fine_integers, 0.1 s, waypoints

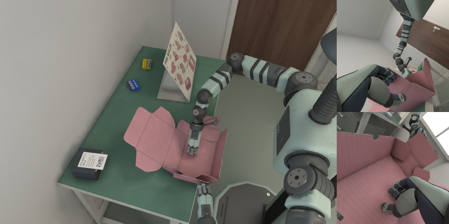R 428 -43 796, -1 -5 -100, 1 100 -5, 26, tips 13 20 104, 18 58 105, 3 59 105, -10 59 103. L 345 196 880, 26 -75 -61, -19 58 -79, 39, tips 13 -13 104, 18 -64 105, 3 -66 105, -10 -66 102. Base. Camera 369 614 1830, 19 -62 -76, -96 -28 0
42768,-4307,79592,-91,-31334,775,2608,1281,1986,10412,1788,5844,10536,315,5864,10509,-1039,5891,10252,34470,19599,87969,-4339,26593,-13064,3928,1258,-1314,10442,1757,-6442,10536,333,-6562,10517,-1004,-6602,10195,0,0,0

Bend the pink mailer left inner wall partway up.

42656,-4871,78501,-124,-31334,1164,2599,1290,1980,10412,1734,5891,10588,347,5847,10529,-1045,5891,10231,34768,13668,89830,-3059,28333,-11298,4015,1267,-1320,10441,1757,-6563,10545,330,-6594,10523,-1001,-6609,10194,9,-19,0
